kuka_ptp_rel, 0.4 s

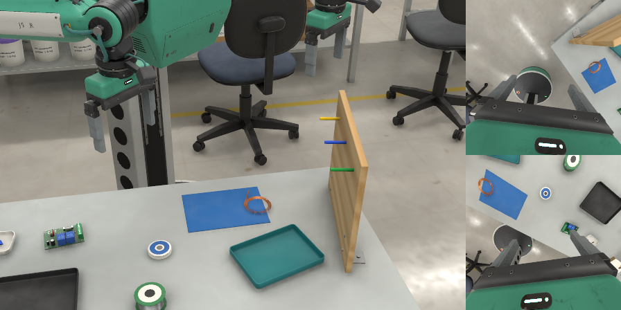R joints 6 104 4 113 106 -93 23, 431 -513 227, 0 0 -100, 0 -100 0, 110. L joints 101 10 -85 84 100 -98 75, 576 -53 242, 0 0 -100, 0 -100 0, 110. Torso joints 605. Camera 1124 -1071 750, -52 65 -55, 78 62 0

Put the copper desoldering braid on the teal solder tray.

R: PTP_REL {A1 -5.08, A2 2.27, A3 2.67, A4 0.40, A5 1.19, A6 3.30, A7 6.96}
R: GRIP(87.7)
L: PTP_REL {A1 -0.02, A2 0.04, A3 -0.01, A4 -0.04, A5 0.04, A6 -0.06, A7 -0.09}
